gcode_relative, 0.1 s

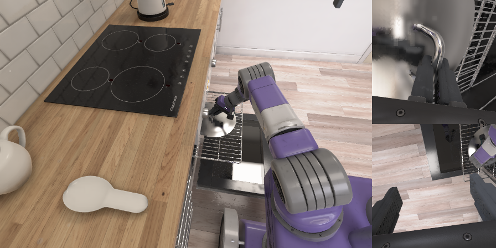R 426 58 1211, 0 0 -100, 0 100 0, 94. L 545 394 609, 4 61 -79, 2 79 61, 10. Camera -166 368 1426, 60 15 -79, 18 -98 -4

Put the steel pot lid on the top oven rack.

T2 G91 G1 X0.0 Y0.2 Z-2.1 A0.0 B0.0 C0.0 S0.0
